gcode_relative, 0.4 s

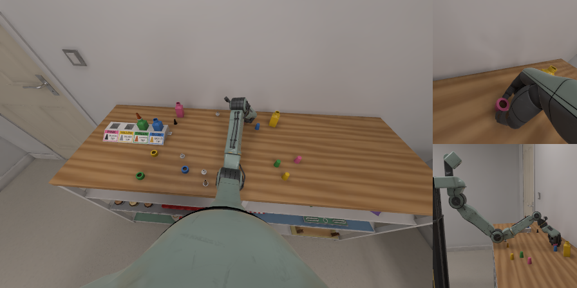R 813 -101 20, 20 16 -97, 61 -79 0, 20, tips 19 29 149, 20 81 150, 8 54 76, -13 51 68. Base. Head 5 50. Camera 107 6 638, 64 5 -77, 8 -100 0

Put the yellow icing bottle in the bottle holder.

G91 G1 X0.0 Y0.0 Z0.0 A0.0 B0.0 C0.0 S25.7
M100 (thumb) -0.1 -5.4 0.2
M100 (index) -1.1 6.2 0.1
M100 (middle) 0.0 -0.5 2.0
M100 (ring) 0.0 -0.3 1.5
